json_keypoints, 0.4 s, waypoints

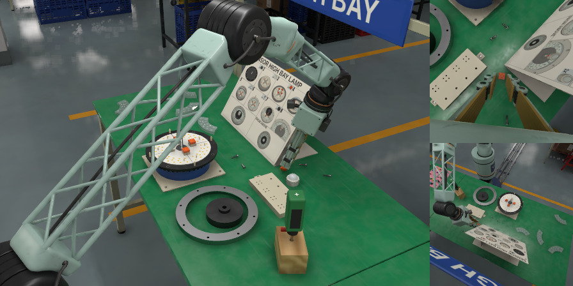R 408 -852 55, 24 18 -96, 59 -81 0, 30. Camera -592 -102 913, 76 -36 -54, -43 -90 -1
{"arm": {"points": [379.5, -872.7, 170.1, 393.3, -831.4, 55.5, 422.6, -871.9, 55.4]}}

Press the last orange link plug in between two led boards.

{"arm": {"points": [380.5, -872.9, 165.6, 394.7, -831.8, 51.0, 423.6, -872.5, 50.8]}}
